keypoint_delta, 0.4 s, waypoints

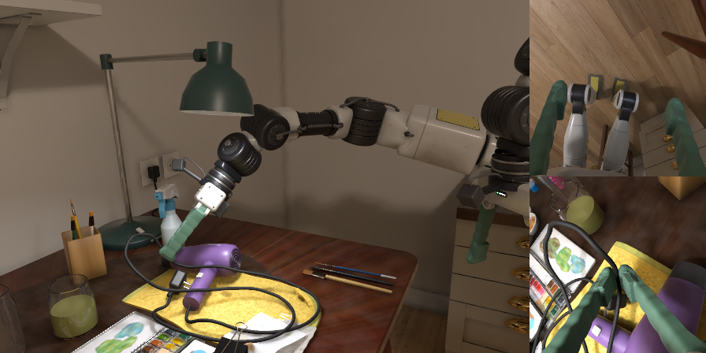R -211 357 739, -60 71 -36, -23 27 93, 5. L 363 326 545, 9 100 2, -25 0 97, 124. Camera 441, -1 27 96, 100 4 0

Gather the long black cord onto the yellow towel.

R488527501490496505492493496 L501500500498500500498501500
